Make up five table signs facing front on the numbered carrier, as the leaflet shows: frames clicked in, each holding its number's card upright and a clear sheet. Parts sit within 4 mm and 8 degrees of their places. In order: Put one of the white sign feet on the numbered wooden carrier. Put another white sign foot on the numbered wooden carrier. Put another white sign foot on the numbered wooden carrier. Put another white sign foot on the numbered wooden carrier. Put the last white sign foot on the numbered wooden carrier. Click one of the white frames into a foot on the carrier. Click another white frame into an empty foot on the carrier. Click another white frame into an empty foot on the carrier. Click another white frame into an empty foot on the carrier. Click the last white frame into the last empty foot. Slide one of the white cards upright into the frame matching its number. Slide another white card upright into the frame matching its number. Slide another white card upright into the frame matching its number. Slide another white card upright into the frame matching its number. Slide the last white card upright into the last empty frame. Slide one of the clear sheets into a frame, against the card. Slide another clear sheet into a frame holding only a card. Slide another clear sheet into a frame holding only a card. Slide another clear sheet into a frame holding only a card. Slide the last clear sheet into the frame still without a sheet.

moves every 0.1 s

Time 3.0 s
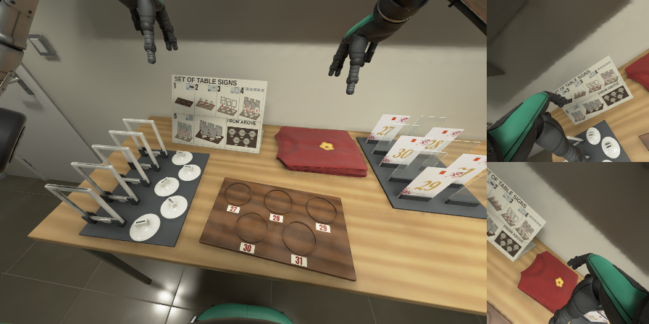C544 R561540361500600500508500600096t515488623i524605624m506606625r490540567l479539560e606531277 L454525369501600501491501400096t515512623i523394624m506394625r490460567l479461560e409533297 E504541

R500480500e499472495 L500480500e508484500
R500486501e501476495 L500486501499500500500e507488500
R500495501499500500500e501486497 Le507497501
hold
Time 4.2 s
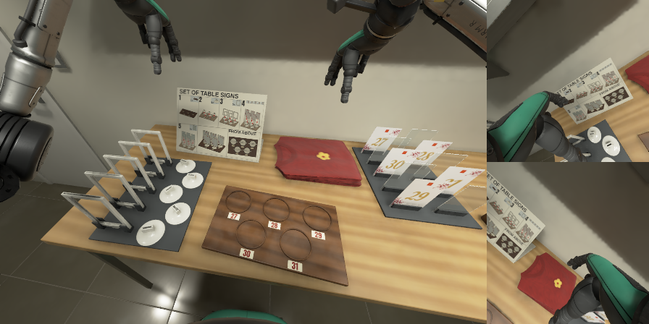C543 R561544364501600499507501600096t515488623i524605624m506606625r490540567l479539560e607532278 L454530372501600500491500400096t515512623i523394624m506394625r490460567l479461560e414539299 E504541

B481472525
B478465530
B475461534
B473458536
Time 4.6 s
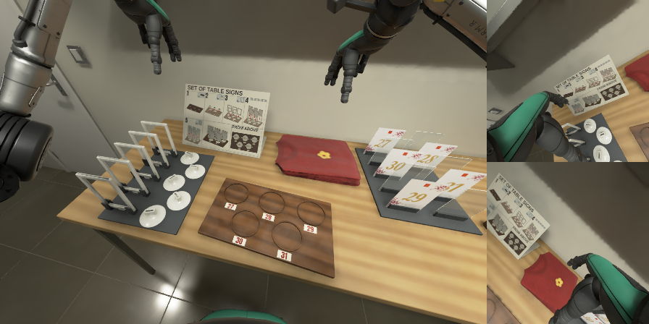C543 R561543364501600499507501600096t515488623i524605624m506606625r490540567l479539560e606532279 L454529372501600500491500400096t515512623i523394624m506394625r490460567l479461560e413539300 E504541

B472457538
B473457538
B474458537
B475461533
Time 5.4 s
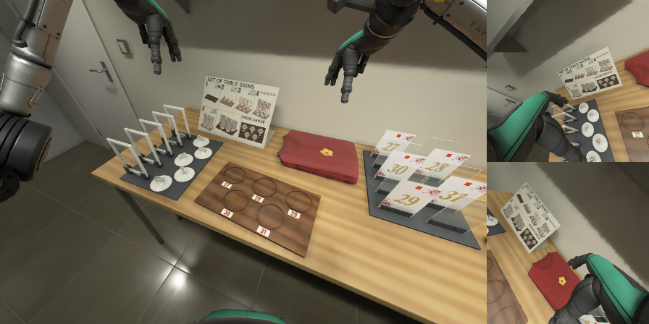C543 R561543364500600500507500600096t515488623i524605624m506606625r490540567l479539560e605532279 L454529372500600500491500400096t515512623i523394624m506394625r490460567l479461560e412539301 E504541

hold
hold
hold
hold
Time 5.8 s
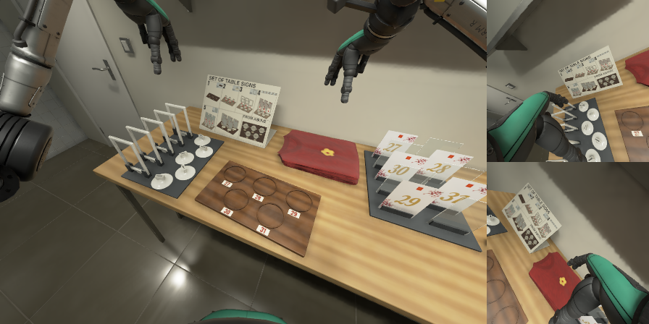C543 R561544364501600499507501600096t515488623i524605624m506606625r490540567l479539560e607532278 L454529372501600500491500400096t515512623i523394624m506394625r490460567l479461560e413539300 E504541

hold
R509498488500501500500t500501500i500497501m500499500 L497511498500500501500t500499500i500503501m500501500
R516496477t500506501i500490501m500493500 L491525498500500502500t500494501i500510501m500507500
R523494466500502500500t500512501i500486501m500488500 L484539499500499503500t500488501i500514501m500512500
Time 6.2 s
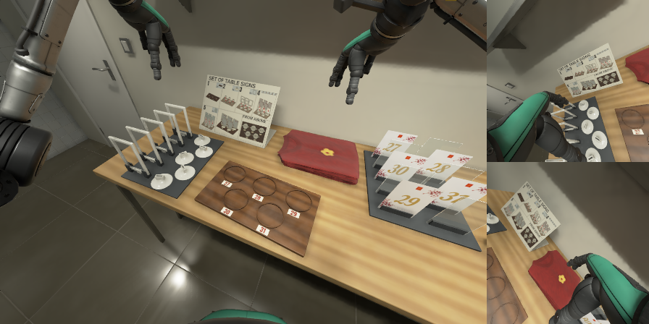C543 R564543360501600499508501600096t515490623i524601626m506604625r490540567l479539560e609532275 L452534372499600500491500400096t515510623i523399625m506396625r490460567l479461560e410542299 E504541

R527492460500503500500t500515501i500488500m500488500 L482545498501499504500t500486501i501512500m500512500
R531492455500504500500t500512500i500490500m500488500 L481550497500500505500t500488500i501511500m500512500
R532492454500503500500t500511500i500489500m500488500 L481551497500500505500t500489500i500511500m500512500
R532492453499503500500t500513500i500489500m500488500 L481551497500500504500t500487500i500511500m500512500
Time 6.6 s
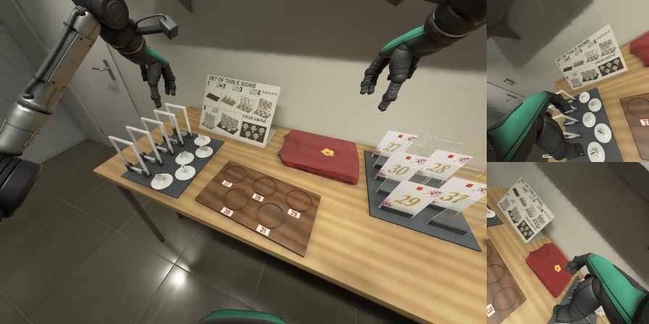C543 R576540343501600500513500599064t515507624i524585626m506587625r490540567l479539560e620533260 L445553372493600500492500400064t515494624i524416626m506413625r490460567l479461560e403552292 E504541

R532492454499503500500t500513500i500489500m500488500 L481551498500499504500t500487500i500511500m500512500
R532492454499503501500t500511500i500488500m500488500 L481551498500499504500t500489500i500510500m500512500
R532492454499503500500t500509500i500488500m500488500 L481551498501500505500t500492500i500506500m500505500
R532492454499503500500t500509500i500494500m500490500 L480551497501500505500t500498500i500503500m500505500e484511477
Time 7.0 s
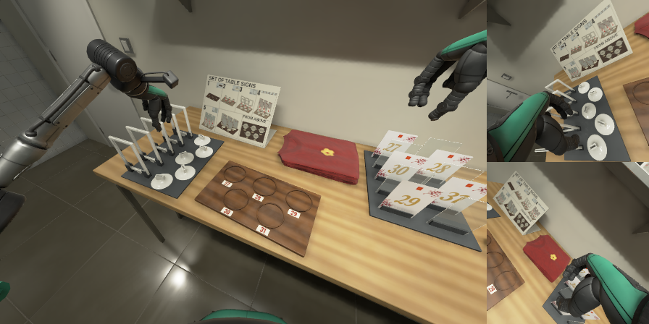C543 R588537325500600500517500599034t515521625i524569626m506572625r490540567l479539560e627532241 L437574371487599501493500400037t515479625i524428626m506427625r490460567l479461560e396560283 E504541

R531492454500503500500t500503500i500496500m500495500 L480551497500500504500t500497500e486508479
R532491454500503501500t500504500m500497500 L480550498500499504500t500494499i499505499m500505499r500500499l500500499
R532492454499503500500t500502499i500497499m500498499r500500499 L481551498500499504500t500499500i500501500m500501500l499500500
R532492455499503500500t501511497i499494498m500494498r500500497l500500498 L481551498501500505500t500501500l500500501
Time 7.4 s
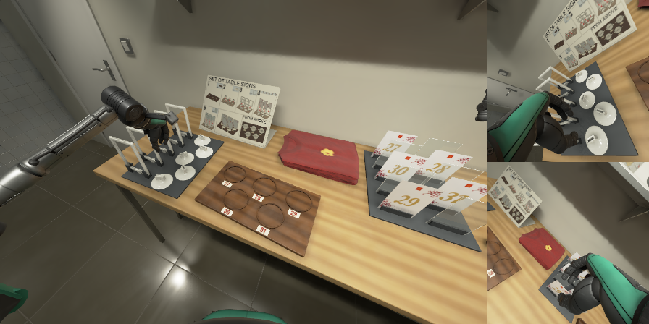C543 R601534306500600500521500598024t515527624i524565625m506566625r490540566l479539560e628531217 L429595370482598501494500400029t515475624i523432625m506431625r490460566l479461559e391564275 E504541

R531492455499503500500t500502500i500499500m500499500r500500499l500500499e491505450 L481551498501500505500t500502500l500500501
R532492455500504500500t500506499i500498500m500498500r500500499l500500499 L482548498501500505500i500499500l501500500
R531492455500504500500t499496501i501503501m500503501r500500501l500500501 L484542498501499504500
R529494458499503500500 L488532498
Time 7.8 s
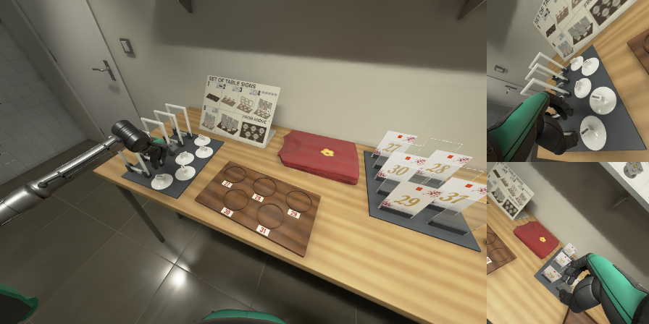C543 R613532288500600501526499597016t515532623i524563625m506563625r490540565l479539559e623533197 L421614370475597502494500400032t515477624i524430626m506430625r490460566l479461560e390568270 E504541

R526494462499502500500 L492520499500500501500
R520495473499502500500i500501500 L496509500
R513497483
R506499493
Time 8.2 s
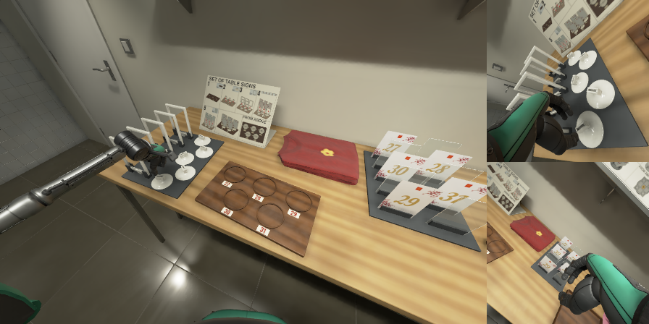C543 R622530276500600500529500596022t515528624i524565625m506565625r490540566l479539559e619535188 L419620369474597502494500400032t515477624i524430626m506430625r490460566l479461560e390569269 E504541

R502499498500500500500
L500500500
hold
hold
L497509501500497500500
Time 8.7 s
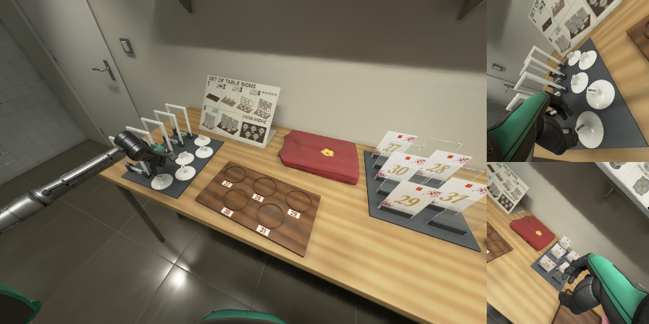C543 R622529276500600500529500596022t515528624i524565625m506565625r490540566l479539559e619536188 L419620369474597502494500400032t515477624i524430626m506430625r490460566l479461560e390569269 E504541

L494518502500495501500
L494525502
L495524501t500498500i500503500m500503500
L497522500t500496500i500505500m500505500
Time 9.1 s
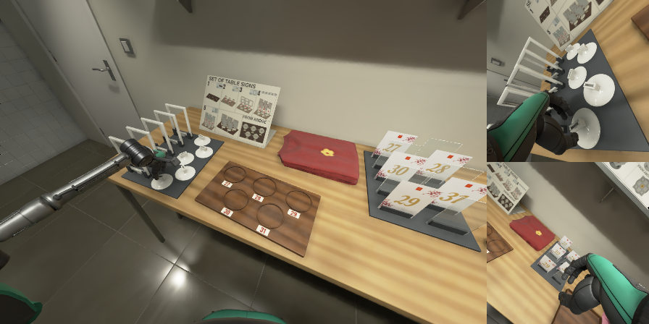C543 R622529276500600500529500596022t515528624i524565625m506565625r490540566l479539559e619536188 L417628370474596500499500400031t515477624i524430626m506430625r490460566l479461560e392572269 E504541

L499518500t500496500i500505500m500505500
R500500499 L500511500t500496500i500506500m500505500
Lt500497500i500506500m500505500
Lt500497500i500506500m501505500
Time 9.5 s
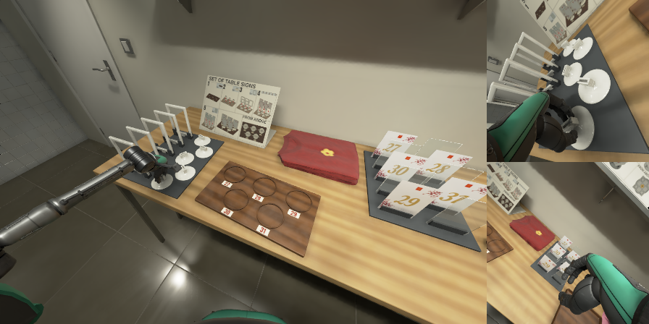C543 R622530276500600500529500596022t515528624i524565625m506565625r490540566l479539559e618536188 L417633370474596500499500400019t515472624i524438626m506437625r490460566l479461560e393573269 E504541

Lt500496500i500506500m501505500
Li500506500m500505500
Lt500496501i500506500m500506500
Lt500501500i500501499m500503499
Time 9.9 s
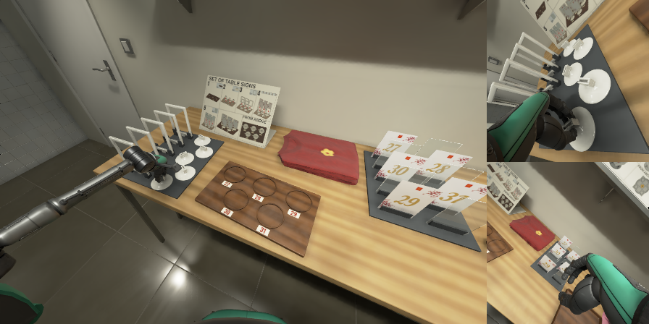C543 R622530276500600500528500596022t515528624i524565625m506565625r490540566l479539559e618536188 L417633370474596500499500400011t515469625i524444626m506443626r490460566l479461560e393573269 E504541

Lt500493498i499504498m500503498l500500499
L500500500t501486495i498506497m499505497r500500497l500500497
Lt502481494i498508497m499507497
Lr500500497l501500497
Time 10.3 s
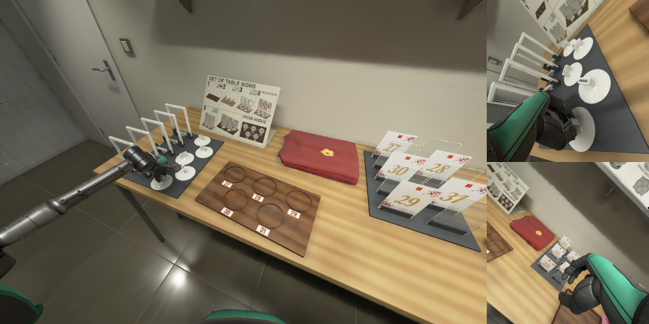C543 R622530276500600500529500596022t515528624i524565625m506565625r490540566l479539559e618536188 L417633370473596500499500400009t515468624i524444625m506444625r490460564l479461558e393573269 E504541

Li498510497r500500497l501499498
Lm500508496l501499498
Lr500500497l500500498
L500498500
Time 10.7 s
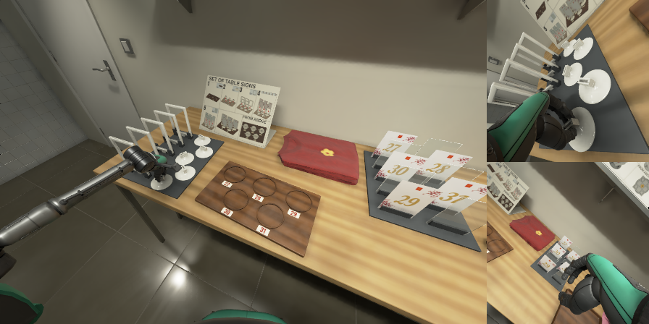C543 R622530276500600500529500596022t515528624i524565625m506565625r490540566l479539559e618536188 L417633370473596500499500400008t515468624i523445626m507444625r490460560l479460555e393573269 E504541

L500488500r500499497l500500498
L502476499
L511467498e494489503
L523468495r500499499l500499498
